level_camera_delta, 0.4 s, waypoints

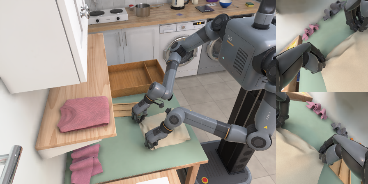R -26 864 772, -1 100 0, -96 -1 -29, 0, tips 17 44 120, 24 57 123, 6 58 123, -13 57 121. L 39 863 603, 0 100 1, 97 0 22, 0, tips 18 -42 121, 24 -57 123, 6 -56 123, -13 -41 59. Base. Camera 1699, -3 64 77, 100 5 0

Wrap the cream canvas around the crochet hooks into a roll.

R497506500501500499501t503517493i499489496m500495499r500497500 L498505499500500499500t502482492i499510497m500509495r500499499 B500500500
